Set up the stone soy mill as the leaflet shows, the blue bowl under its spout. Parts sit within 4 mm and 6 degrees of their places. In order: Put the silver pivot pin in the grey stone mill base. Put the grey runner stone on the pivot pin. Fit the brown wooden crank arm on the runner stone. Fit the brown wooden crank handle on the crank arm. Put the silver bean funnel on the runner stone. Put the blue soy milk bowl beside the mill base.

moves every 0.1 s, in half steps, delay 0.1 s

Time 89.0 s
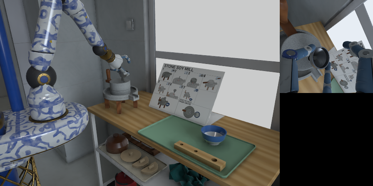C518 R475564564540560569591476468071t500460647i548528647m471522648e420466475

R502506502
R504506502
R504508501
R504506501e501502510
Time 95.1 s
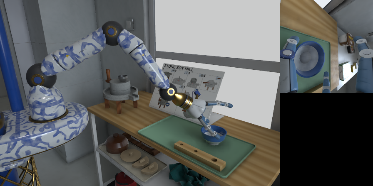C518 R581601455584555499526458413142t500418647i571541646m429541647e474507466

R504516502
R506530501500498500500
R506536501
R502534500
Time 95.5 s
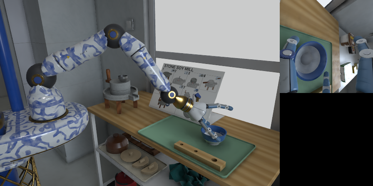C518 R582608455584555500527458413142t500418647i571541646m429541647e476511466

R500522502
hold
hold
hold
Rt500499498m501499499
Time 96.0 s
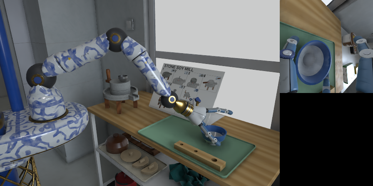C518 R582610456584555500527458413142t500418647i571541646m429541647e477514466

Rm503499500
Rm503498500
Rt500503500m506497501
Rt500505501m506497501
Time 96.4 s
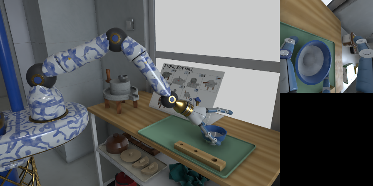C518 R582610456584555500527458413142t500417645i571541646m433539647e477514466

Rt500505501m506497501
Rt500505501m506496500
Rt500505501m506496500
Rt500505501m505497500
